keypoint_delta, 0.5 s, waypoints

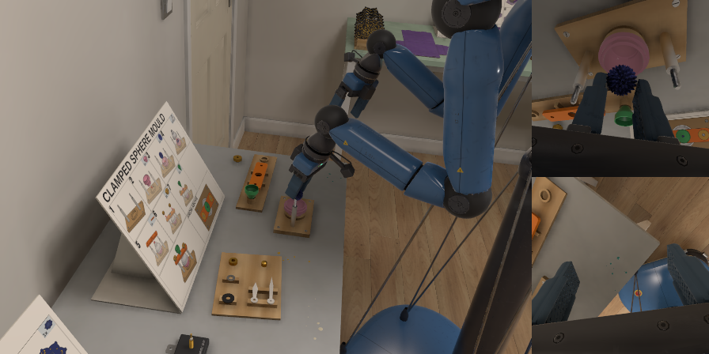R 262 650 1373, -30 95 9, 78 19 60, 94. L 120 735 1100, -26 95 19, -59 0 -81, 30. Base. Camera 1623, 3 54 84, 100 -6 0

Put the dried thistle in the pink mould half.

R500500500 L500519499502501505497501497 B500500500
